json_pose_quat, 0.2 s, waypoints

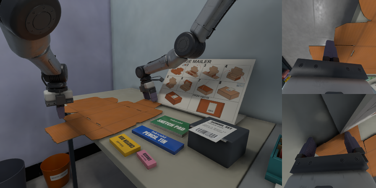R 498 -274 26, -26 -14 -96, -92 34 20, 83. L 556 218 35, 5 -1 -100, -11 -99 0, 0. Base. Camera -85 368 260, 70 -67 -23, -69 -72 1
{"right": {"position": [0.498, -0.274, 0.026], "rotation": [0.148, 0.576, -0.804, -0.017], "gripper": 0.083}, "left": {"position": [0.556, 0.218, 0.035], "rotation": [0.002, 0.998, -0.053, 0.027], "gripper": 0.000}, "base": [0.000, 0.000, 0.000]}

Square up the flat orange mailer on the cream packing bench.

{"right": {"position": [0.491, -0.279, 0.008], "rotation": [0.121, 0.631, -0.766, -0.002], "gripper": 0.078}, "left": {"position": [0.569, 0.213, 0.009], "rotation": [0.003, 0.998, -0.053, 0.033]}}
